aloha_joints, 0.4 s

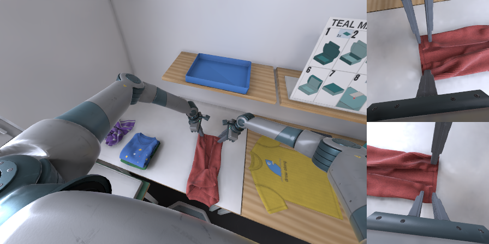R joints 63 23 -97 72 82 -50 -45, 644 -69 806, 4 31 -95, 100 5 6, 27. L joints 73 20 -119 74 93 -35 -35, 642 57 807, 6 -34 -94, -100 -5 -5, 0. Torso joints 876. Base. Head 18 52. Camera 129 23 1593, 58 19 -79, 31 -95 0
[1.280, 0.352, -2.069, 1.290, 1.631, -0.603, -0.614, 0.00, 1.096, 0.406, -1.699, 1.256, 1.423, -0.873, -0.788, 0.21, 0.876, 0.000, 0.000, 0.000, 0.315, 0.909]

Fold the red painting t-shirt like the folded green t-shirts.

[1.274, 0.348, -2.070, 1.283, 1.623, -0.597, -0.609, 0.00, 1.089, 0.400, -1.697, 1.243, 1.424, -0.869, -0.797, 0.21, 0.876, 0.000, 0.000, 0.000, 0.315, 0.909]
